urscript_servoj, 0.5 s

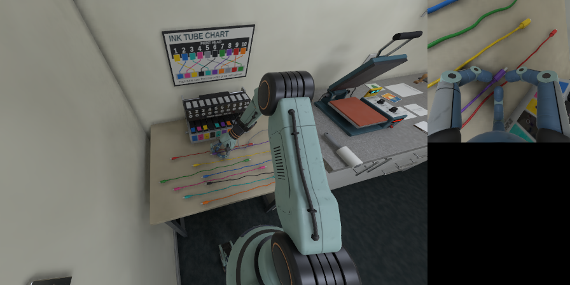R joints 10 49 97 -128 -51 98, 502 63 864, -1 61 -79, 87 40 30, 26, tips 0 -21 133, 18 10 132, -18 10 132. Torso joints 310. Base. Head -14 52. Camera 43 191 1556, 60 -15 -78, -25 -97 0
servoj([0.1723, 0.8560, 1.6936, -2.2340, -0.8943, 1.7113])
rq_move(209)
set_thumb([0.000, -0.021, 0.133])
set_index([0.018, 0.010, 0.132])
set_middle([-0.018, 0.010, 0.132])
set_torso([0.310])
set_base([0.000, 0.000, 0.0000])
set_head([-0.2509, 0.8992])

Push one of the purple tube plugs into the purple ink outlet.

servoj([0.1726, 0.8783, 1.6844, -2.2247, -0.8858, 1.6979])
set_middle([-0.019, 0.010, 0.133])
set_base([0.000, 0.000, -0.0001])
